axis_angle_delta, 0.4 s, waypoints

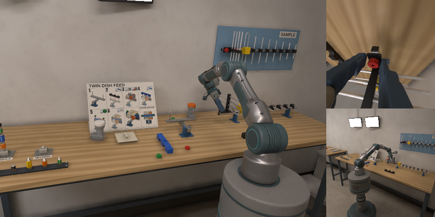R 547 -475 97, -36 -39 -85, 74 -67 0, 36. Base. Camera -312 943 631, 67 -67 -33, -69 -72 5

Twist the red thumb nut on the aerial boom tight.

position: 0.1 1.5 0.2; rotation: 0.00 -0.01 1.00 49.8
base: 0.0 0.0 0.0
